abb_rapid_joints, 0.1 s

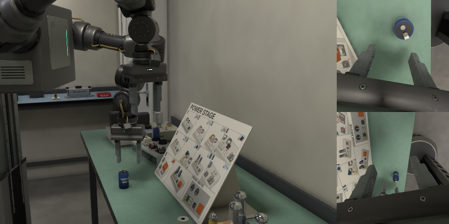R joints 118 40 -116 126 -72 13 49, 438 -271 312, 0 0 -100, -82 -57 0, 60. L joints 82 -9 -113 101 -70 -12 -76, 357 -34 89, 0 0 -100, -99 10 0, 59. Torso joints 890. Base. Camera 510 -1223 490, -1 98 -19, 100 1 -1
T_ROB_R: MoveAbsJ [118.4,39.8,-116.0,125.9,-71.7,13.2,48.6], vmax, fine, tool0;
T_ROB_R: g_MoveTo 59.8;
T_ROB_L: MoveAbsJ [81.5,-9.4,-113.5,100.7,-69.8,-12.3,-76.3], vmax, fine, tool0;
T_ROB_L: g_MoveTo 58.9;
Set_torso [890.1];
Set_base [0.0,0.0,0.0];

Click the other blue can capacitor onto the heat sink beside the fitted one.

T_ROB_R: MoveAbsJ [118.3,39.4,-115.9,125.7,-71.8,13.3,48.7], vmax, fine, tool0;
T_ROB_L: MoveAbsJ [81.5,-9.1,-113.5,100.9,-69.7,-12.4,-76.4], vmax, fine, tool0;
Set_base [-3.9,0.1,-3.9];
